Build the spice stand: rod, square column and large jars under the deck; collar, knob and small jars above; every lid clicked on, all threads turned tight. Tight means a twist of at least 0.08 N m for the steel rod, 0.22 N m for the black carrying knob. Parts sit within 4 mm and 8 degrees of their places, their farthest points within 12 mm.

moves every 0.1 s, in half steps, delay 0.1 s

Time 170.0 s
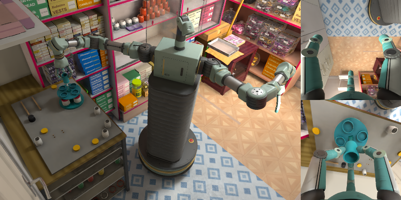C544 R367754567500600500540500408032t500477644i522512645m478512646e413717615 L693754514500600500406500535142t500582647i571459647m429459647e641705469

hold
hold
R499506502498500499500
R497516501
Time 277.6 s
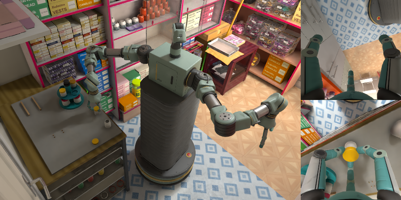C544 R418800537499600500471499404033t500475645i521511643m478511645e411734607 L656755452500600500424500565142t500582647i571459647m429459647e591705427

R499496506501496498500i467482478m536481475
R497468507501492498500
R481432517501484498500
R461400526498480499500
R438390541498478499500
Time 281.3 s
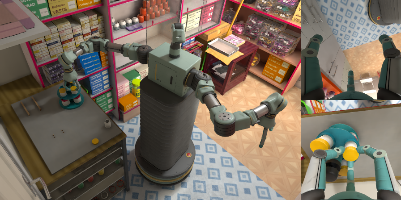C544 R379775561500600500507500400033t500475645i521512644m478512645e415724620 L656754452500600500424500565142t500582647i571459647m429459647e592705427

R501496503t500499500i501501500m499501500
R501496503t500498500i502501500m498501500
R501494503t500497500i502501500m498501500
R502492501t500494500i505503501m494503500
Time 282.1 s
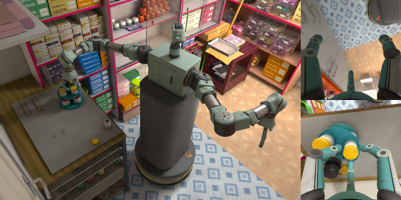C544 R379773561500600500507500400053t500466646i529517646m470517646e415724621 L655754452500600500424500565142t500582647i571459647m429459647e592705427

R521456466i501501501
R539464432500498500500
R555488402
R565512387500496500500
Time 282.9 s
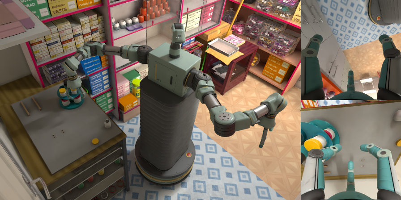C544 R393772533500600500510500400055t500465646i531518647m469517646e409724600 L655754452500600500424500565142t500582647i571459647m429459647e592705427

R568540380498496499500
R568540380
R568540380498496499500
R567540381
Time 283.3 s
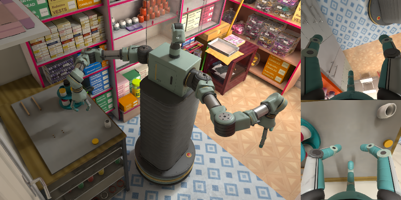C544 R404779513500600500511500401055t500465646i531518647m469517646e408727583 L656755452500600500424500565142t500582647i571459647m429459647e592705427

R568540380499496502500
R567540381
R567540381499496502500
R567540383
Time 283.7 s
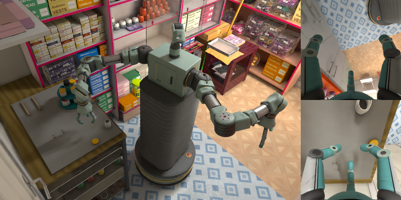C544 R413785496500600501513501401055t500465646i531518647m469517646e410730568 L656755452500600500424500565142t500582647i571459647m429459647e592705427

R561540394498496499500
R552542410
R535544439
R520542467
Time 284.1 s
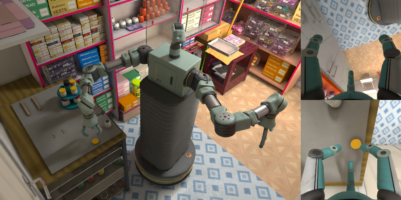C544 R423793477500600501515501401055t500465646i531518647m469517646e418735548 L656755452500600500424500565142t500582647i571459647m429459647e592705427

R507530490
hold
hold
hold
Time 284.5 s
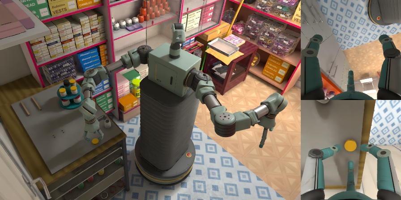C544 R424797475500600500515500401055t500465646i531518647m469517646e419737546 L656755452500600500424500565142t500582647i571459647m429459647e592705427

hold
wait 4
R498496504
R497496505
hold
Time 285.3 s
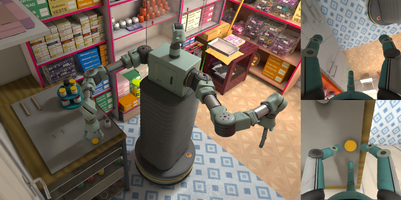C544 R424797475500600500515500401055t500465646i531518647m469517646e419738546 L656755452500600500424500565142t500582647i571459647m429459647e592705427

hold
hold
hold
R501516503
R501534503
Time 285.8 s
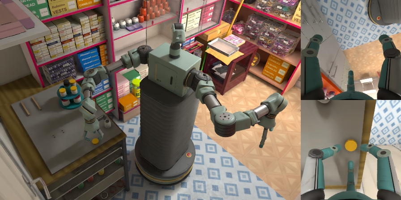C544 R424797476500600500515500401055t500465646i531518647m469517646e419737546 L656755452500600500424500565142t500582647i571459647m429459647e592705427

R500548504
R498548504
R499542502
R501536503
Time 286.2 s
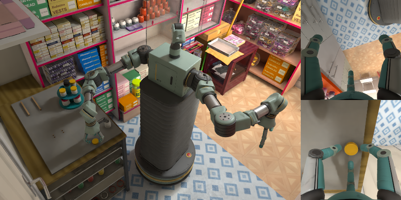C544 R424804476500600500515500401055t500465646i531518647m469517646e420741547 L656755452500600500424500565142t500582647i571459647m429459647e592705427

R501524503e509526495
hold
hold
hold
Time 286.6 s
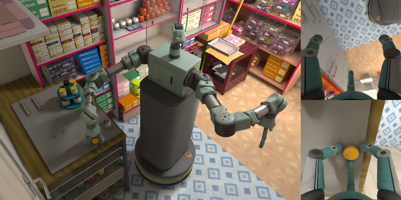C544 R424808476500600500515500401055t500465646i531518647m469517646e421745547 L656755452500600500424500565142t500582647i571459647m429459647e592705427

hold
Rt500508500i492496500m507497500
Rt500512500i489494500m510495501
Rt500511500m510495501
Rt500504499i494496498m505497499
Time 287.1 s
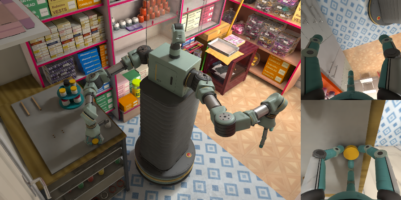C544 R424808476500600500515500401039t500474647i523514647m475514647e421746547 L656755452500600500424500565142t500582647i571459647m429459647e592705427

Rt500515493i480488489m519489490
Rt500525486i468481478m531482479
R505486509500498500500t500529484i466480475m534480475
R509464522500496500500t500529484i465480475m534480475
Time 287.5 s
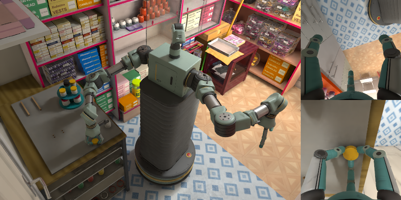C544 R424808476500600500515500401034t500475646i521513646m478513646e421746547 L656755452500600500424500565142t500582647i571459647m429459647e592705427

R521442545500490500500t500529484
R535428576500488500500i465479475
R546424604500484500500m534479476
R552422618500484500500
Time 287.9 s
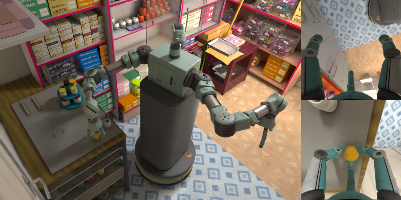C544 R427800483500600500520500402033t500476646i521513645m478513645e418741551 L656755452500600500424500565142t500582647i571459647m429459647e592705427

R554426619500484500500
R551432611501486498500
R544442594501488498500
R534454574503490499500
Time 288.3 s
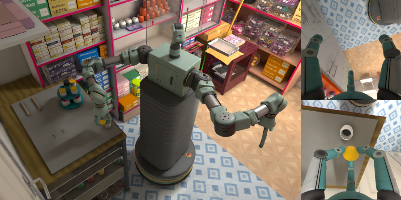C544 R436789501499600499528499404033t500476646i521512645m478513645e411733566 L656755452500600500424500565142t500582647i571459647m429459647e592705427

R522468551
hold
R505492513501498498500
hold
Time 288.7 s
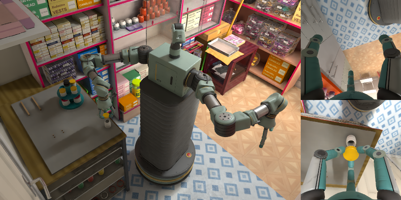C544 R440784509499600500531500405033t500476646i521512645m478513645e410728572 L656755452500600500424500565142t500582647i571459647m429459647e592705427

hold
hold
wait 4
R501520503
R501542503e504542502
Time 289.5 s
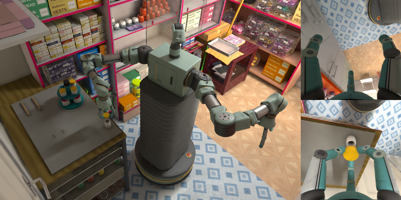C544 R440784509500600500532500405033t500476646i521512645m478513645e410728572 L656755452500600500424500565142t500582647i571459647m429459647e592705427

R501560503
R501562503
R501554503499500502500
R501542503
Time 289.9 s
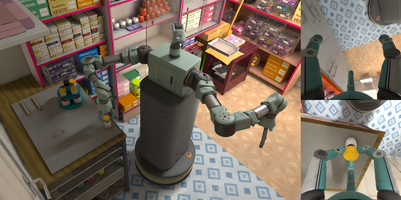C544 R440792509500600500532500405033t500476646i521512645m478513645e410734573 L656755452500600500424500565142t500582647i571459647m429459647e592705427

R501526503
hold
hold
hold
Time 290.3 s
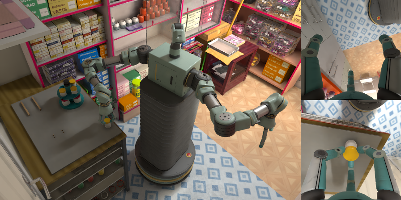C544 R440798509500600500532500405033t500476646i521512645m478513645e411738573 L656755452500600500424500565142t500582647i571459647m429459647e592705427

hold
R498508504
R498520504t500529483i466479475m533478476
R498528504
R499528502
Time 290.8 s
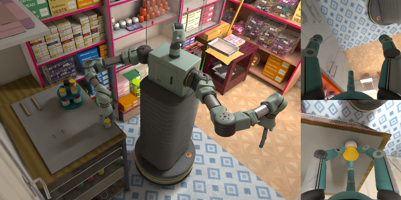C544 R440799509500600500532500405033t500476645i521512645m478513645e411739573 L656755452500600500424500565142t500582647i571459647m429459647e592705427

R500526504
R498526504t500528485i465480476m535480476
R498524504
hold
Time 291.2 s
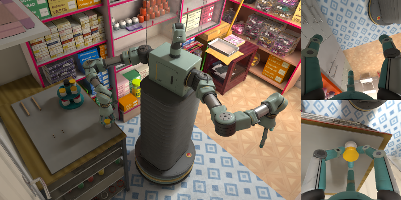C544 R440800509499600499532500405033t500476645i521511644m478513645e411740573 L656755452500600500424500565142t500582647i571459647m429459647e591705427

hold
hold
R493500510501496498500
R481478517501490498500
R456454537501484498500
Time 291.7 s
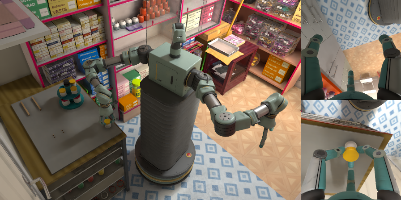C544 R440800509499600499532500405033t500476645i521511645m478513645e411740573 L656755452500600500424500565142t500582647i571459647m429459647e591705427

R433430552500478500500
R417414567499476502500
R410410572499474502500
R408412573500474500500i464481474
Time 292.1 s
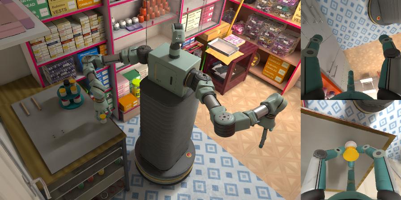C544 R429790516500600500543500410033t500476645i522511645m479514645e409732586 L656754452500600500424500565142t500582647i571459647m429459647e592705427

R406412573500476500500e500460580
R405414570500476500500
R407414571500476500500
R407414571500474500500
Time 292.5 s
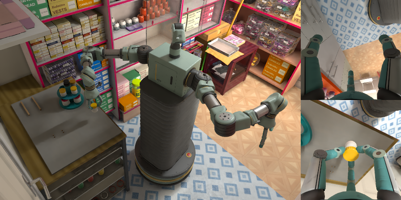C544 R416778526500600499554500416033t500476645i522511645m479514645e409727597 L656755452500600500424500565142t500582647i571459647m429459647e592705427

R408414573502474501500
R408414573502474501500m533478475
R408414572502474501500
R407414571500474500500
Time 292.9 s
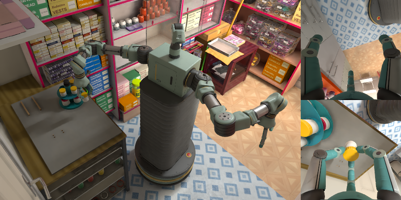C544 R401765538500600500565500424033t500476645i521511645m479514645e410721606 L656754452500600500424500565142t500582647i571459647m429459647e592705427

R407414571500474500500
R406416573499472502500e507456517
R406418573499472502500e506448510
R402424575499474502500e508442506
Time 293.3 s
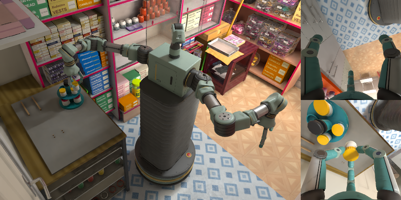C544 R386751549501600500576499435033t500476645i521511645m478513645e412716611 L655754452500600500424500565142t500582647i571459647m429459647e592705427

R401430577500476500500e505444494
R396442579502476501500e504448482
R395458581501476503500e499462473
R403498573501478503500
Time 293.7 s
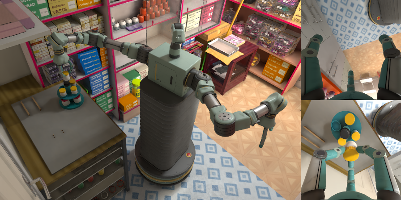C544 R368739563501600499585499448033t500476645i521511645m478513645e413705610 L656754452500600500424500565142t500582647i571459647m429459647e592705427

R419544563501482503500
R447592541
R472620522
R491626509
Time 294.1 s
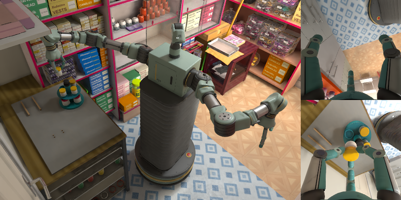C544 R356744572501600499590499455033t500476645i521511645m478513645e412708608 L655754452500600500424500565142t500582647i571459647m429459647e592705427

R500614504
R504590502
R504566502
R503538499
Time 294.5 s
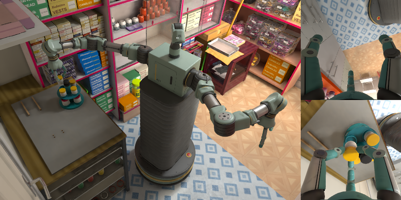C544 R354763573500600500590500456033t500476645i521511645m478513645e412717612 L655754452500600500424500565142t500582647i571459647m429459647e592705427

hold
hold
hold
hold
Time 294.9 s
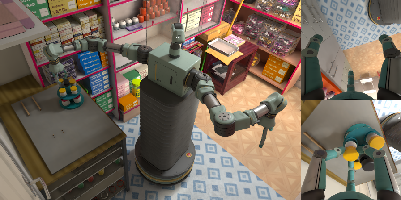C544 R355768573500600500590500456033t500476645i521511645m478513645e412719613 L655754452500600500424500565142t500582647i571459647m429459647e592705427

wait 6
R504496500
hold
hold
hold
R504510502
R504520502
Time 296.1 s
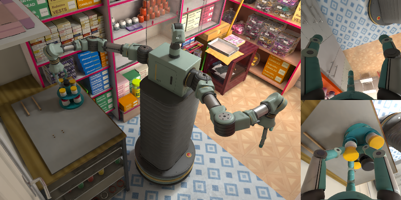C544 R355768572500600500590500456033t500476645i521511645m478513645e412719613 L655754452500600500424500565142t500582647i571459647m429459647e592705427

R504528502
R502526501
R502524501
R502520501
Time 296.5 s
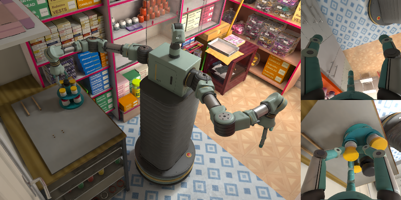C544 R355772572500600500590500456033t500476645i521511645m478513645e412721613 L655754452500600500424500565142t500582647i571459647m429459647e592705427

R502512501
R502506501
hold
hold
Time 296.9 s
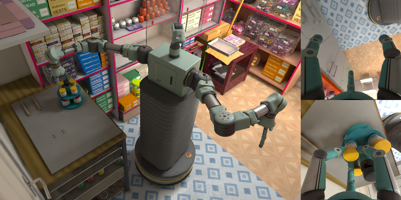C544 R355775572500600500590500456033t500476645i521511645m478513645e412722614 L655754452500600500424500565142t500582647i571459647m429459647e592705427

R502496501t500522490i471485482m527484484
Rt500508497i489494495m510494496
R502494501t500499500i501500500m499500500
Rt500498500i502501500m499501500
R502494501t500497500i502501500m498501500
R502492501t500497500i503502500m497501500
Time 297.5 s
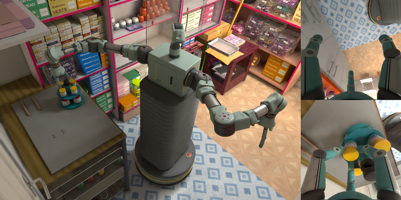C544 R355775572500600500590500456039t500473645i524512646m476514646e412722613 L655754452500600500424500565142t500582647i571459647m429459647e592705427

R502486501t500490500i509506500m491505500
R504478502t500491501i508506501
R504464502
R504448502t500497501i503502501m498501501
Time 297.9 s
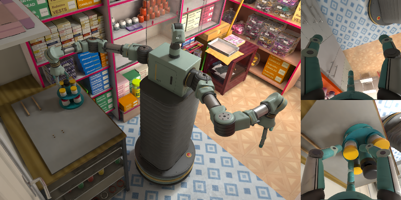C544 R355773572500600500590500456054t500465646i530517646m469518646e412721613 L655754452500600500424500565142t500582647i571459647m429459647e592705427

R510416502
R523390502
R556384507
R590400512
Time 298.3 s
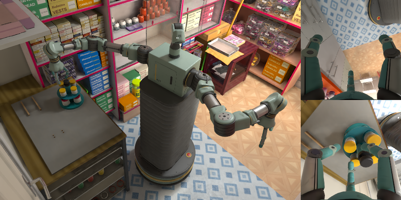C544 R356763572500600500590500456060t500462647i533519647m467519647e412717613 L655754452500600500424500565142t500582647i571459647m429459647e592705427

R622442518
R637482519
R639512520
R627526516
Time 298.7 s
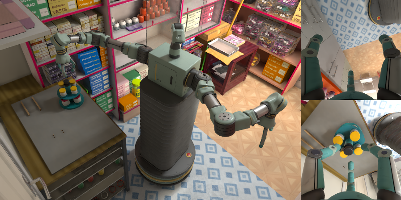C544 R372750574499600500590501456060t500462647i533519647m467519647e417714624 L656754452500600500424500565142t500582647i571459647m429459647e592705427

R603524511
R578518508
R548510505
hold
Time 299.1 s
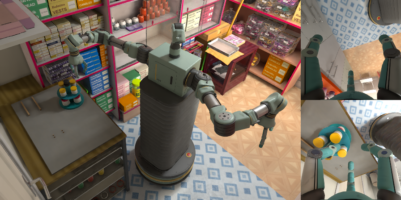C544 R389754576499600500590501456060t500462647i533519647m467519647e422717635 L655754452500600500424500565142t500582647i571459647m429459647e592705427

hold
hold
hold
hold
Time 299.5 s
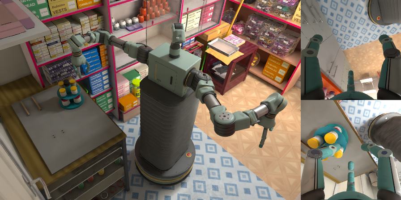C544 R392755576500600500590500456060t500462647i533519647m467519647e423718636 L655754452500600500424500565142t500582647i571459647m429459647e592705427

hold
R502498501
hold
hold
